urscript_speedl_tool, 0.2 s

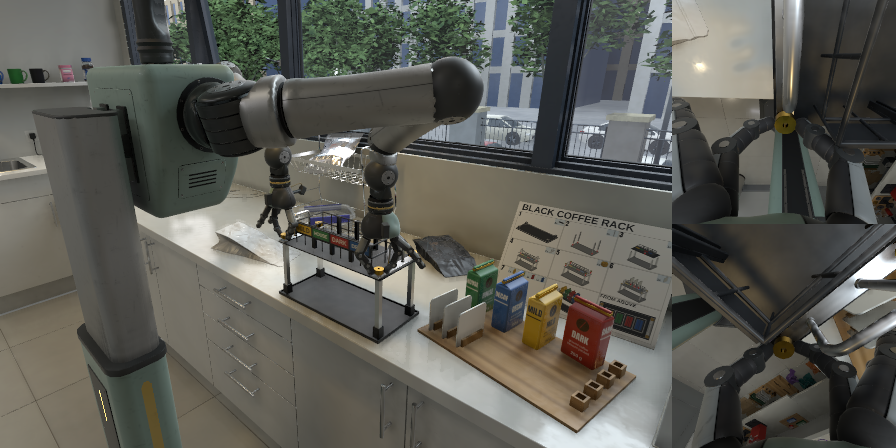R 97 455 934, 0 100 0, 99 0 15, 21, tips 0 -21 144, 23 100 131, 0 18 146, -23 100 131. L -163 456 1179, 1 100 -1, 69 -1 -73, 21, tips 0 21 144, 23 -101 130, 0 -17 146, -23 -100 132. Base. Camera 661, -1 34 94, 100 2 0

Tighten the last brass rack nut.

speedl(in_tool([0.000, 0.000, 0.000, 0.00, 0.00, 0.00]), a=5) # right
rq_move(243) # right
set_thumb([0.000, 0.030, -0.011]) # right
set_index([0.000, -0.025, 0.019]) # right
set_middle([0.000, -0.048, -0.016]) # right
set_ring([0.000, -0.017, 0.016]) # right
speedl(in_tool([0.000, 0.000, 0.000, 0.00, 0.00, 0.00]), a=5) # left
rq_move(244) # left
set_thumb([0.000, -0.029, -0.011]) # left
set_index([0.000, 0.009, 0.010]) # left
set_middle([0.000, 0.049, -0.019]) # left
set_ring([0.000, 0.011, 0.008]) # left
set_base([0.000, 0.000, 0.00])
